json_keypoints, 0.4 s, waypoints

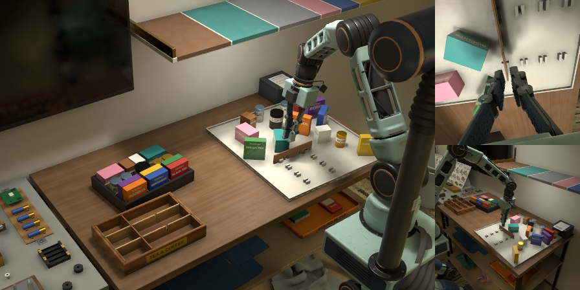R 513 -93 112, 1 17 -99, -100 -6 -2, 13. Base. Camera -628 1072 1163, 66 -50 -56, -59 -81 3
{"arm": {"points": [512.2, -112.9, 229.9, 529.8, -91.8, 111.9, 496.9, -93.8, 111.3]}, "base": [0.0, 0.0, 0.000]}

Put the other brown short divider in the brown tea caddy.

{"arm": {"points": [514.1, -156.0, 211.3, 532.9, -136.3, 93.3, 499.9, -135.0, 92.9]}, "base": [-0.3, -0.3, 0.000]}
